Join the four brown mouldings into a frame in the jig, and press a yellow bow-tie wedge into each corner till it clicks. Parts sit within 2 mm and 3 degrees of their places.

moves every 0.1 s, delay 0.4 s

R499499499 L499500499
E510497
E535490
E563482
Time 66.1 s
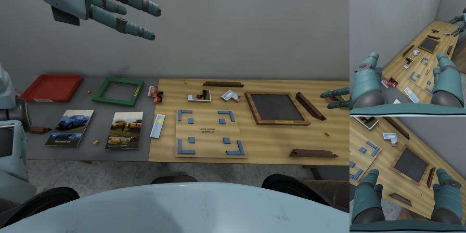C558 R621556310501582557582467546112t519434631i519566631m481566631r481434631e619548211 L479520325574544552556504417112t519566631i519434631m481434631r481566631e395557287 E497558

E580478
E574480
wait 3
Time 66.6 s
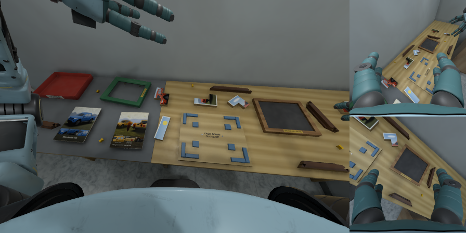C556 R628557296507582557587467537112t519434631i519566631m481566631r481434631e616549198 L489520327579544544547504412112t519566631i519434631m481434631r481566631e401558297 E503556

hold
hold
hold
hold
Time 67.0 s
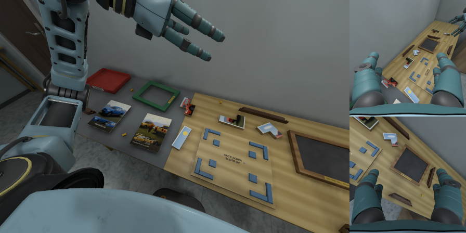C552 R640558261521582553593467515112t519434631i519566631m481566631r481434631e604550169 L512522325587544523524504403112t519566631i519434631m481434631r481566631e420559318 E517552

R499498499 L498498499
R499493499e500493500 L498493499e500493500
R499485499e500486500 L499484499e500485500
R499477499e500477500 L499477499e500478500
R498475499e500476500 L499476499e500477500
R498481499e500480500 L498482499e499481499
L498490499e500491500
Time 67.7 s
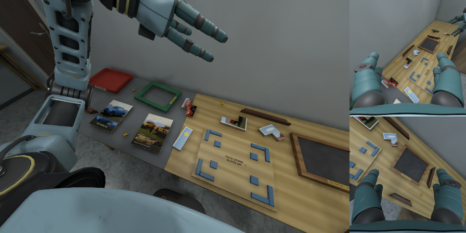C552 R640558259521582553593467514112t519434631i519566631m481566631r481434631e603550168 L513521325587544522523504403112t519566631i519434631m481434631r481566631e421559319 E518552

Le500497500
hold
hold
R499498499 L499499499
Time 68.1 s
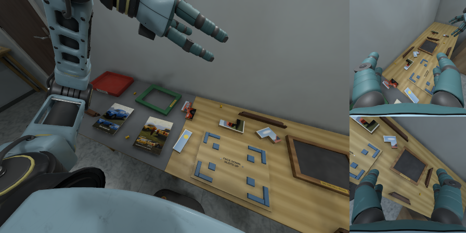C552 R640558259521582553593467514112t519434631i519566631m481566631r481434631e603550168 L513521325587544522523504403112t519566631i519434631m481434631r481566631e421559319 E518552

hold
R497498503501500501500t500508500i500492500m500492500r500508500 L499500499497500498500t500492500i500509500m500509500r500491500
R491497517505502506500t500512500i500488500m500488500r500512500 L502504499488502495500t500488500i500512500m500512500r500488500
R483494534510504513500t500511500 L504508499477504490500t500488500i500512500m500512500r500488500
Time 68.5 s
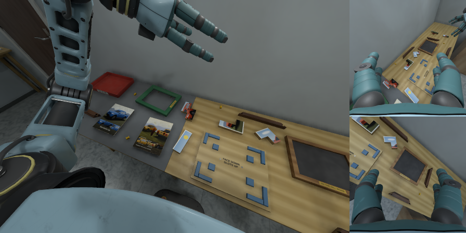C552 R640558259521582553593467514112t519434631i519566631m481566631r481434631e603550168 L513521325587544522523504403112t519566631i519434631m481434631r481566631e421559319 E518552

R473491551514506522500t500511499i500489499m500489499r500511499 L505510500465505485500t500489500i500511500m500511500r500489500
R465489562516507529500t500511500i500489500m500489500r500511500 L504510501457505481500t500489500i500511500m500511500r500489500
R458488566517508534500t500511500i500489500m500489500r500511500 L501507504452505480500t500489500i500511500m500511500r500489500
R454487566516508538500t500512500i500488500m500488500r500512500 L498504506451504479500t500489500i500511500m500511500r500489500
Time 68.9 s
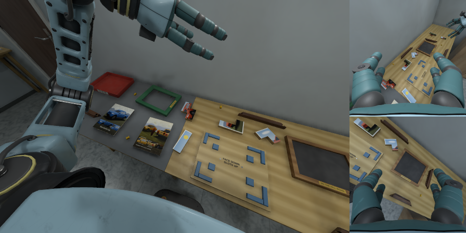C552 R639557262519581555595470512099t519443631i519558632m481558632r481442632e604550169 L514522325589543518522496402099t519557631i519442631m481442631r481558631e421560319 E518552

R450486563513509543500t500512500i500489500m500489500r500511500 L494500510450504479500t500489500i500511500m500511500r500489500
R448485561510509547500t500512500i500489500m500489500r500511500 L491499513450503479500t500489500i500511500m500511500r500489500
R446484559507510552500t500511500i500488500m500488500r500512500 L487498519450503479500t500494500i500511500m500511500r500489500
R445484558504510555500t500505500i500490500m500490500r500510500 L484498523451502480500t500495500i500505500m500505500r500495500e509536478
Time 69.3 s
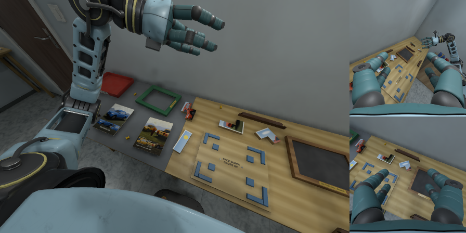C552 R627554283498573568600502501074t519456631i519546631m481546631r481454631e612549178 L515525324596526494510445417074t519544631i519454631m481454631r481546631e421572315 E518552

R446484554500510559500t500504500i500495500m500495500r500505500 L480498528451503479500t500496500i500505500m500505500r500495500e508534477
R449484550497509560500r500502499 L477499531451503479500t500492498i500509498m500509498r500491498e507531476
R454484546493509561500t500510498i500487497m500487497r500513497 L473501536451503478500t500498500i500502500m500502500r500498500e505528475
R458485543490508561500t500502499i500496499m500496499r500504499 L470503539451502478500i500501500m500501500r500499500e504525475
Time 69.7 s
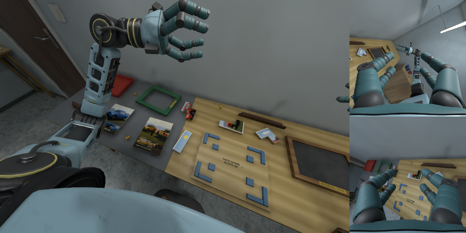C552 R609549305470556578583555493048t519470631i519533631m481533631r481467631e618547190 L513524329599495484489408463051t519534631i519466631m481466631r481534631e422586309 E518552

R463488540487507561500t500499500i500499500m500499500r500501500 L467507542451503477500
R468490538485506560500r500496501 L464511543451503477500t500501500
R473493536483505559500 L462515545452503476500
R477496535482505559500 L460519546453503475500
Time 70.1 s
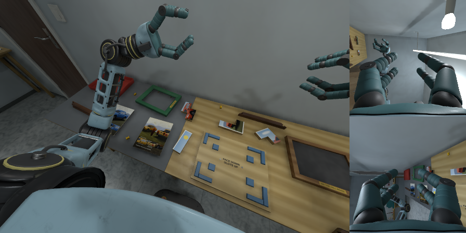C552 R590543325446526580518596481031t519476630i519524630m481524630r481476630e623548206 L503523343592461496463411527042t519529631i519471631m481471631r481529631e425599299 E518552

R481500534480504559500 L458524546453503473500
R484504533479504558500 L457528545454503472500
R487508532477503558500 L457533543455503472500
R488513531477502557500 L458537541457503471500
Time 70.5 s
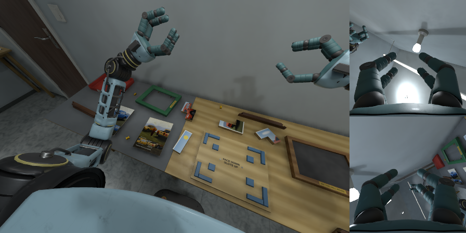C552 R580539338442501581451580464039t519472631i519527631m481527631r481473631e624551218 L491528359578442522446453570043t519530631i519470631m481470631r481530631e424605290 E518552

R490518530476502557500 L459541538458503470500
R491523528476502557500 L460544535459503469500
R492528527475502557500 L462548532459503469500
R492533525475502557500 L463551528459502468500
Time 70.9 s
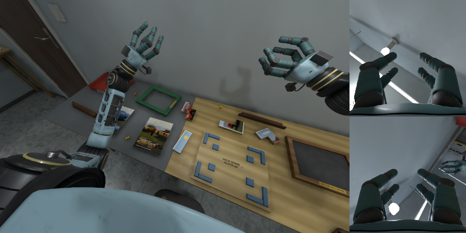C552 R576541348448486585416528454039t519472631i519527631m481527631r481473631e623556226 L478537374563439549443507582043t519530631i519470631m481470631r481530631e422608285 E518552

R491538524475503556500 L466554524459502466500
R489543522474504556500e457562519 L469557520460501465500
R487548519474504555500e448562516 L474559516460501464500
R484552516473505555500e441559513 L478561511461500464500
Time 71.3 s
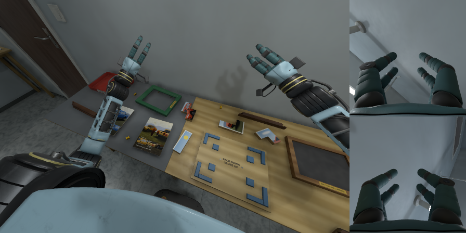C552 R573550360464481591425449459039t519472631i519527631m481527631r481473631e616574237 L462555388543454578463570562044t519530631i519470631m481470631r481530631e414608278 E518552

R481555513473506555500 L483560505461500463500
R478558509472507555500 L488560500461500463500
R474560505471508554500 L495558495461499463500e481486500
R470562501470509553500 L500556490461499463500e483486501
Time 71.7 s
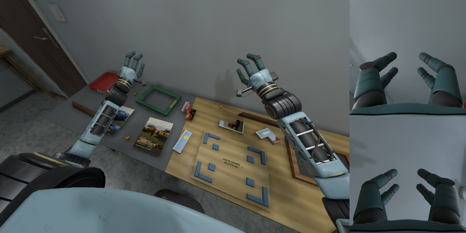C552 R570566367478491597474404485039t519472631i519527631m481527631r481473631e601594243 L452576395530480593501598520044t519530631i519470631m481470631r481530631e407605275 E518552

R465564496470510552500 L506554485460499463500
R460564491469511551500 L512551480460499463500
R456563485468512549500 L517545475459499464500
R454559482467512546500e453504496 L521540471460499466500
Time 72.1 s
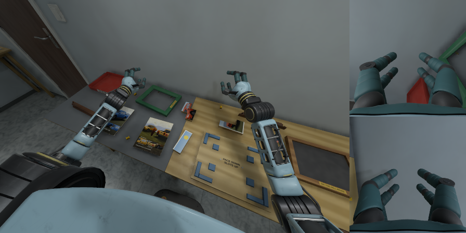C552 R563585370485509598531406514039t519472631i519527631m481527631r481473631e584606245 L449595395527509596539590481044t519530631i519470631m481470631r481530631e403602274 E518552

R457550480470511540500e475502496 L522531470464500471500
R463539481475509532500e492501497 L521523472470500476500
R472527484481507523500e497501498 L518515477477500483500
R480518488487505516500e496500499 L513509483484500488500
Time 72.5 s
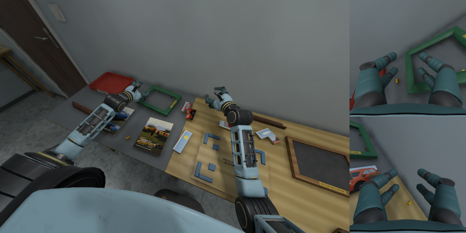C552 R547610366482538591584458534039t519472631i519527631m481527631r481473631e555613244 L454615387538542582573541445044t519530631i519470631m481470631r481530631e398598274 E518552

R490509493492503509500 L508504490491501493500
R496504496 L503501495496501497500
hold
hold
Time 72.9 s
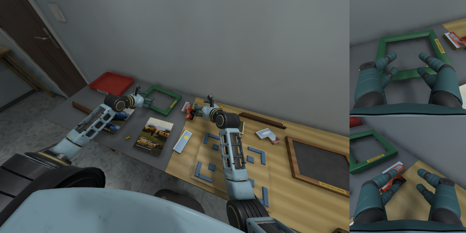C552 R536621361476552582594493532039t519472631i519527631m481527631r481473631e552614243 L460622379549554568579507439044t519530631i519470631m481470631r481530631e398597274 E518552

hold
hold
hold
R501498498 L501498499
L501498498
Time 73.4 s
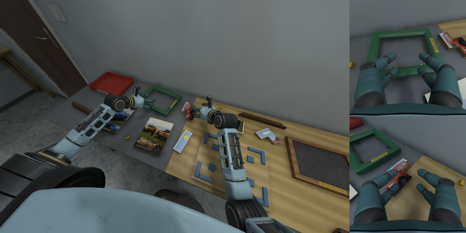C552 R534623360474555579595500531039t519472631i519527631m481527631r481473631e551614242 L461623378552556565578500438044t519530631i519470631m481470631r481530631e397597274 E518552

hold
hold
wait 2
E489497
E465492
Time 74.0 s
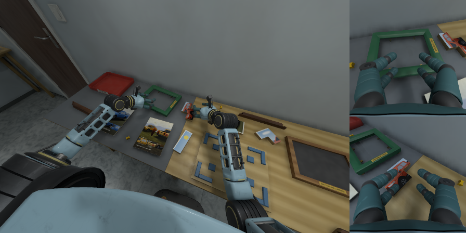C552 R534623360474555579595500531039t519472631i519527631m481527631r481473631e551614242 L461623377552556565578500438044t519530631i519470631m481470631r481530631e397597274 E518552

E440486
E429484
E441486
hold
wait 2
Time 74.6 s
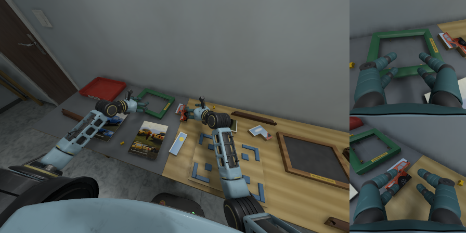C550 R515623363463555575590500544039t519472631i519527631m481527631r481473631e549614249 L441624370542556572586500450044t519530631i519470631m481470631r481530631e392597259 E510550

hold
hold
hold
hold
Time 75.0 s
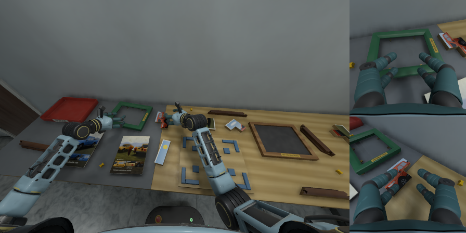C548 R494624364452555568581500558039t519472631i519527631m481527631r481473631e546615257 L419624359530556577593500464044t519530631i519470631m481470631r481530631e389598241 E500548

Re505500503
Re511500505
hold
hold
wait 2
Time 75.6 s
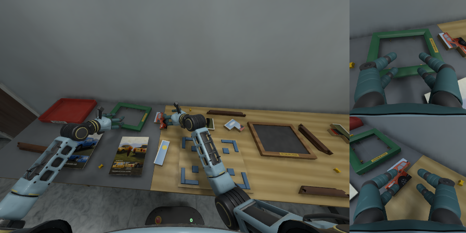C548 R493624364451555568581500558039t519472631i519527631m481527631r481473631e546615257 L419624358529556577594500465044t519530631i519470631m481470631r481530631e389598240 E500548

B500501501
B502504508
B504510519
B507518532
B509525543
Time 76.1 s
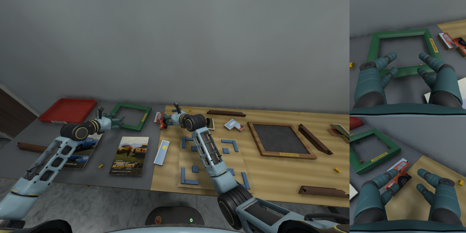C548 R493624364451555568581500558039t519472631i519527631m481527631r481473631e548615258 L419624358529556577594500465044t519530631i519470631m481470631r481530631e389598240 E500548

B511531553
B512536562
B514540570
B514543576
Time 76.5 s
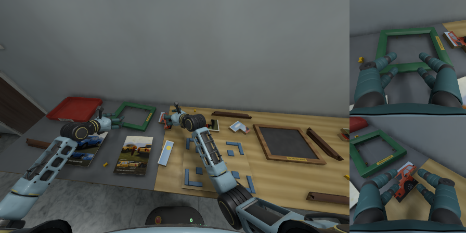C548 R493624364451555568581500558039t519472631i519527631m481527631r481473631e547615259 L418624358529556577594500465044t519530631i519470631m481470631r481530631e388598241 E500548

L500499499 B515546580
B515547582
B515547582
B515546580
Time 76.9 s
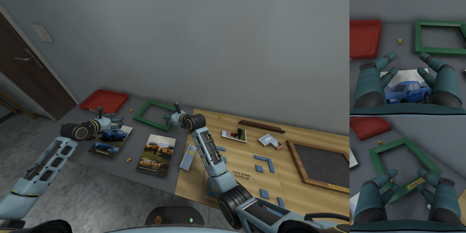C548 R493624364451555568581500558039t519472631i519527631m481527631r481473631e548615258 L418624358529556577594500465044t519530631i519470631m481470631r481530631e389598240 E500548

B515544576
B514540570
B512536563
B510531554
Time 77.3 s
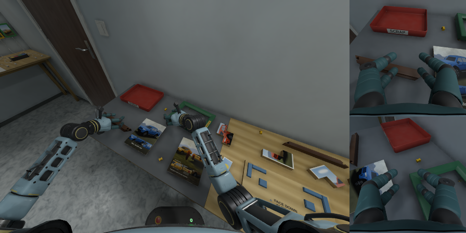C548 R493624364451555568581500558039t519472631i519527631m481527631r481473631e545615260 L419625358530556577593500464044t519530631i519470631m481470631r481530631e386598237 E500548

B508525544
B507518532
B505511520
hold
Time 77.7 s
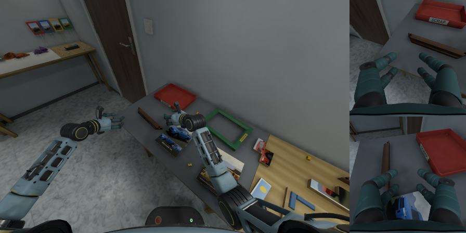C548 R494624364452555568581500558039t519472631i519527631m481527631r481473631e549615258 L419625358530556577593500464044t519530631i519470631m481470631r481530631e390598240 E500548

hold
hold
hold
hold
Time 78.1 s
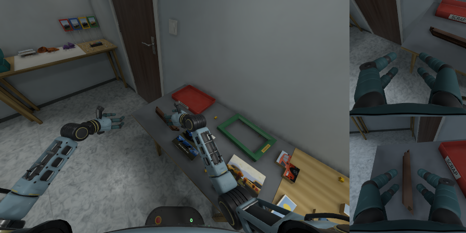C548 R494624364452555568581500558039t519472631i519527631m481527631r481473631e549615258 L419624358530556577593500464044t519530631i519470631m481470631r481530631e390598240 E500548

hold
hold
hold
hold
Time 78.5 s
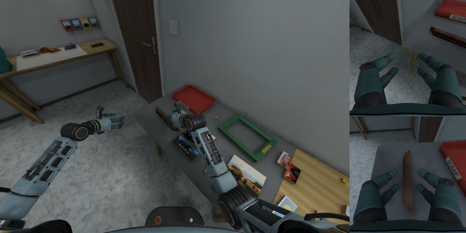C548 R493624364451555568581500558039t519472631i519527631m481527631r481473631e548615258 L418624358529556577593500465044t519530631i519470631m481470631r481530631e389598240 E500548

hold
hold
hold
hold
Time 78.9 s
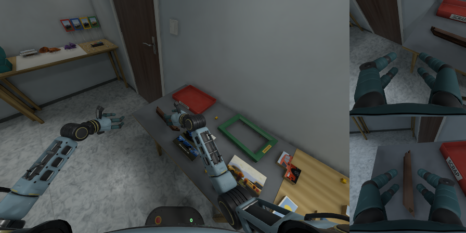C548 R493624364451555568581500558039t519472631i519527631m481527631r481473631e548615258 L419624358529556577594500465044t519530631i519470631m481470631r481530631e389598240 E500548

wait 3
R495505507
R490510516
R483517526501499501500
R480521530
R482522527501499501500
R487521520
